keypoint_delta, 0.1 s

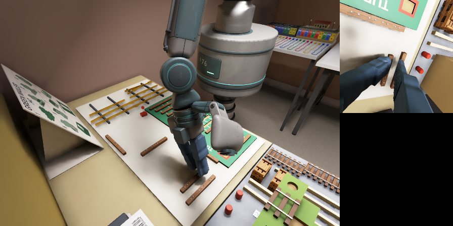R 73 402 291, 25 91 -33, 62 -41 -67, 13. Base. Camera 1126, -1 60 80, 100 2 0

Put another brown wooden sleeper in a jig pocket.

R501508499498500502498501502 B500500500
